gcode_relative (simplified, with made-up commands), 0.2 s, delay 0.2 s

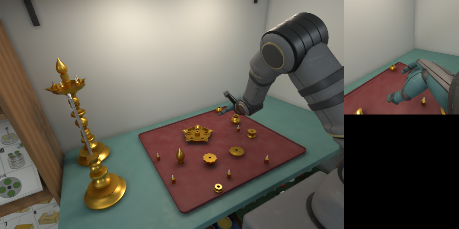R 586 -95 967, 71 29 -64, 38 -92 0, 42, tips 13 2 105, 13 77 106, 6 36 62. Base. Camera -24 417 1378, 82 -33 -47, -42 -90 -10

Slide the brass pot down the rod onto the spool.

G91 G1 X1.5 Y-18.6 Z-25.4 A0.0 B0.0 C-3.0 S41.8
